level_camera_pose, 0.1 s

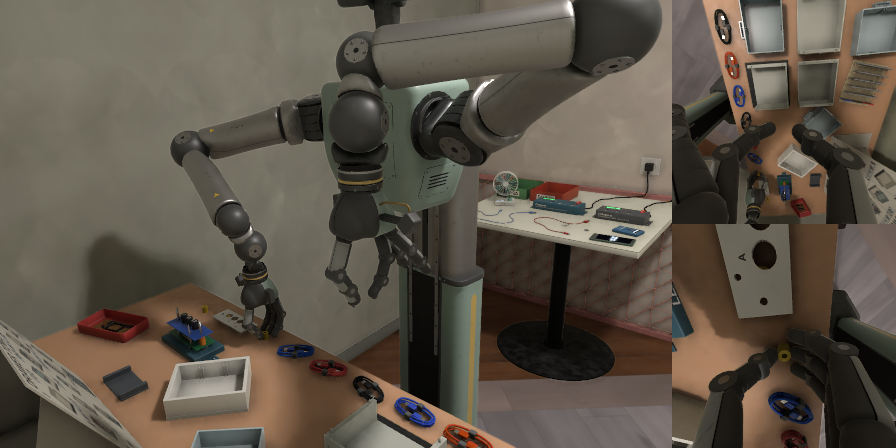R -213 623 1091, 4 100 5, 70 -6 71, 12, tips 0 -15 145, 23 13 146, 0 14 147, -23 13 146. L 24 300 625, -1 100 -1, -79 -1 -61, 18, tips 0 18 145, 23 -103 129, 0 -17 147, -23 -103 129. Base. Camera 645, -2 30 95, 100 5 0
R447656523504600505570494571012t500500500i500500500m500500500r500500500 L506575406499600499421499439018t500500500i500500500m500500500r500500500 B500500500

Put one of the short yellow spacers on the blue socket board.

R447654523504600505570494571000t500506497i500499499m500496498r500498499 Lm500499500
